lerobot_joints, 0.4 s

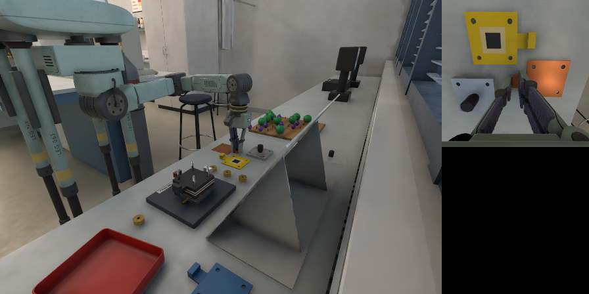R joints -99 92 84 112 86 95 77, 563 311 23, 0 0 -100, -100 1 0, 11. Torso joints 562. Base. Camera 953 -372 386, -52 75 -42, 82 57 -1
{"j1.pos": -98.8, "j2.pos": 92.1, "j3.pos": 84.0, "j4.pos": 112.1, "j5.pos": 85.8, "j6.pos": 94.8, "j7.pos": 77.0, "grip.pos": 10, "t1.pos": 561.8, "forward.pos": 0.0, "left.pos": 0.0, "turn_left.pos": 0.0}

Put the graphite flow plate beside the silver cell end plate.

{"j1.pos": -98.8, "j2.pos": 92.1, "j3.pos": 84.1, "j4.pos": 112.1, "j5.pos": 85.8, "j6.pos": 94.8, "j7.pos": 77.0, "grip.pos": 21, "t1.pos": 561.9, "forward.pos": -0.2, "left.pos": -0.2, "turn_left.pos": 0.0}
